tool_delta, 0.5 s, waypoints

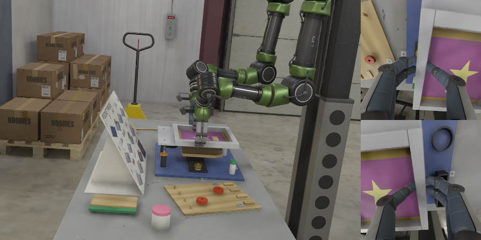R 95 454 1727, 0 100 1, -6 -1 100, 15, tips 0 -16 145, 12 16 146, -12 15 146. L 108 456 1514, 0 100 1, -7 -1 100, 14, tips 0 17 145, 12 -15 147, -12 -15 146. Base. Camera 587, 2 24 97, 100 -8 0

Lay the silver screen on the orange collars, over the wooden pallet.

R497489499500500501486t500519492i500484494m500484494 L499489499501499502486t500480491i500518492m500515494 B500500500
